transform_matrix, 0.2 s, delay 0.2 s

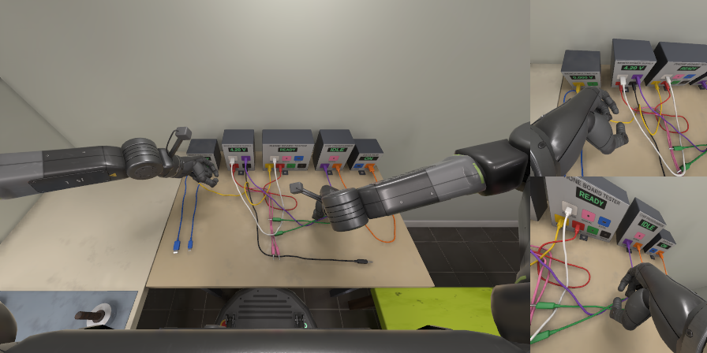R 365 -160 858, 1 13 -99, 90 -42 -5, 5, tips 18 33 107, 18 62 108, 6 44 74, -10 41 66, -22 39 60. L 440 147 912, -16 -65 -74, -93 -16 34, 9, tips 18 -30 107, 18 -64 108, 7 -44 75, -10 -40 66, -21 -39 59. Base. Head 0 50. Camera 85 1 1385, 62 0 -79, 0 -100 0
right matrix: 0.427 0.904 0.008 0.365 0.897 -0.424 0.126 -0.160 0.118 -0.046 -0.992 0.858; gripper: 0.005; thumb: 0.018 0.033 0.107; index: 0.018 0.062 0.108; middle: 0.006 0.044 0.074; ring: -0.010 0.041 0.066; little: -0.022 0.039 0.060
left matrix: 0.343 -0.926 -0.158 0.440 -0.740 -0.163 -0.653 0.147 0.579 0.340 -0.741 0.912; gripper: 0.009; thumb: 0.018 -0.030 0.107; index: 0.018 -0.064 0.108; middle: 0.007 -0.044 0.075; ring: -0.010 -0.040 0.066; little: -0.021 -0.039 0.059
base: 0.000 0.000 0.000
head: 0.001 0.873

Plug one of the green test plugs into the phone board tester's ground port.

right matrix: -0.036 0.994 -0.104 0.331 0.990 0.049 0.131 -0.110 0.136 -0.099 -0.986 0.843; thumb: 0.018 0.033 0.106; index: 0.017 0.062 0.108; little: -0.021 0.039 0.060
left matrix: 0.343 -0.926 -0.158 0.440 -0.740 -0.163 -0.652 0.147 0.578 0.341 -0.741 0.912; little: -0.021 -0.040 0.059
base: 0.000 0.000 0.001
